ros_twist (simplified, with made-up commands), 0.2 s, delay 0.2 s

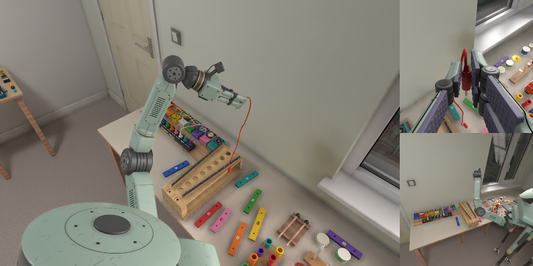R 684 -245 588, 11 -86 -50, -99 -12 0, 11. Base. Camera -17 -167 1108, 71 6 -70, 7 -100 -1

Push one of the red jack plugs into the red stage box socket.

twist: {linear: {x: 0.000, y: 0.000, z: 0.000}, angular: {x: 0.00, y: 0.00, z: 0.00}}
gripper: {position: 0.007}
cmd_vel: {linear: {x: 0.098, y: 0.128}, angular: {z: 0.00}}
